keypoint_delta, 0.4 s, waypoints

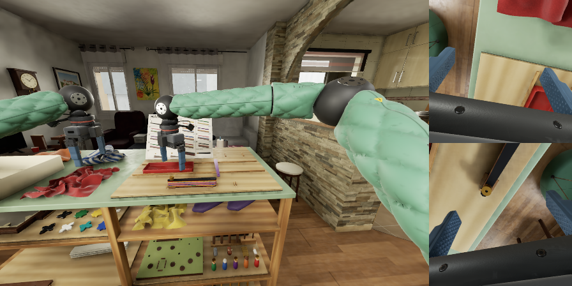R -163 236 517, 0 100 0, 76 0 -66, 110. L -463 207 504, 0 100 0, -8 0 100, 110. Camera 371, 0 29 96, 100 0 0

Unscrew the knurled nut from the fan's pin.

R495513505529500493472500508 L500500500
